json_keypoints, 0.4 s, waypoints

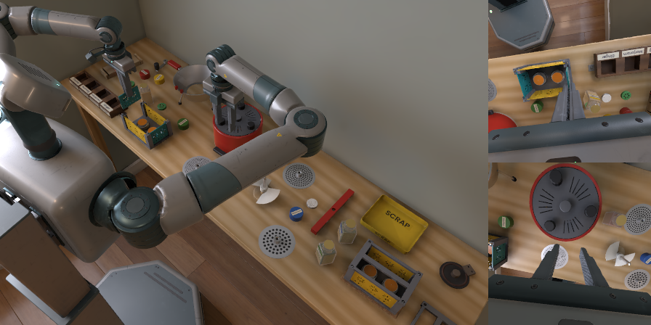R 565 -98 181, 0 0 -100, -8 -100 0, 46. L 517 309 158, 0 0 -100, 17 99 0, 2. Base. Camera -163 -663 1117, 52 35 -78, 56 -83 0
{"right": {"points": [564.8, -98.0, 301.4, 568.1, -65.0, 181.4, 562.5, -131.2, 181.4]}, "left": {"points": [516.5, 309.8, 277.6, 518.7, 320.3, 157.6, 515.0, 298.7, 157.6]}, "base": [0.0, 0.0, 0.000]}

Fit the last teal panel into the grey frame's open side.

{"right": {"points": [564.7, -98.1, 301.4, 568.1, -65.1, 181.4, 562.5, -131.3, 181.4]}, "left": {"points": [517.0, 308.0, 242.0, 518.3, 318.2, 122.1, 514.9, 298.5, 122.0]}}
